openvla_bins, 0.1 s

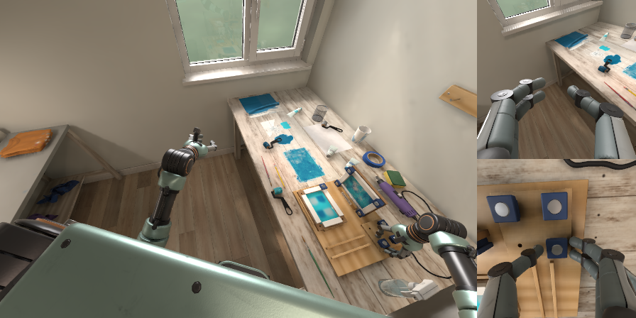R 611 351 665, 1 61 79, 27 76 -59, 40, tips 0 -29 146, 12 28 147, -12 28 147. L -141 -78 684, 16 -38 91, 95 32 -3, 34, tips 0 26 145, 12 -25 146, -12 -25 146. Base. Head 14 52. Camera 787, 0 -62 -79

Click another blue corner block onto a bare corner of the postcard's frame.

128 128 128 128 128 128 60 128 128 128 128 128 128 128 128 128 128 128 128 128 128 128 69 128 128 128 128 128 128 128 128 128 128 128 128 128 128
